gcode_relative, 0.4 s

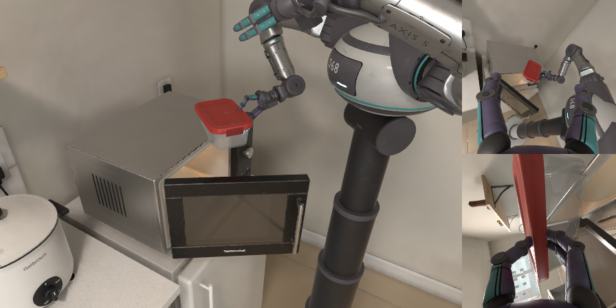R 238 -286 1236, 94 12 -31, -31 -4 -95, 11, tips 0 -11 94, 8 11 96, -8 11 96. L 315 106 1577, 9 -92 -37, -88 -25 42, 83, tips 0 50 96, 8 -49 97, -8 -49 97. Camera 495 598 1671, -21 -82 -54, -97 24 1

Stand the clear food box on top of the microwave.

T1 G91 G1 X66.0 Y-36.0 Z10.1 A0.0 B0.3 C-14.9 S0.0
